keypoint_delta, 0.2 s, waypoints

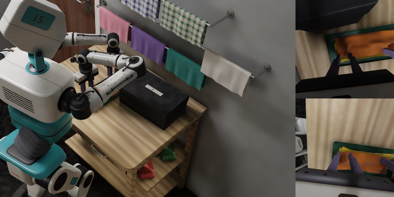R -226 1443 1498, 1 100 1, 69 -2 73, 36. L -96 1444 1633, 1 100 -4, -69 -2 -72, 35. Base. Camera 1480, 5 70 72, 100 -7 0

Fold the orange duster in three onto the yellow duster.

R499500499499500500500499499 L501500501500500501500500501 B500500500
